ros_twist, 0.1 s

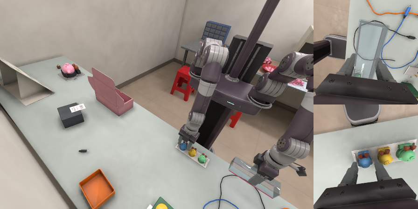R 421 -26 41, 4 0 -100, -1 100 0, 48. L 429 299 150, 0 0 -100, 100 2 0, 58. Base. Camera 941 71 739, -64 -40 -66, -60 79 12

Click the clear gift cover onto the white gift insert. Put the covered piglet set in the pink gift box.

right_twist: {linear: {x: -0.005, y: -0.017, z: 0.199}, angular: {x: 0.00, y: 0.00, z: 0.00}}
right_gripper: {position: 0.048}
left_twist: {linear: {x: -0.022, y: -0.183, z: -0.028}, angular: {x: -0.03, y: 0.09, z: 0.02}}
left_gripper: {position: 0.048}
cmd_vel: {linear: {x: 0.000, y: 0.000}, angular: {z: 0.00}}
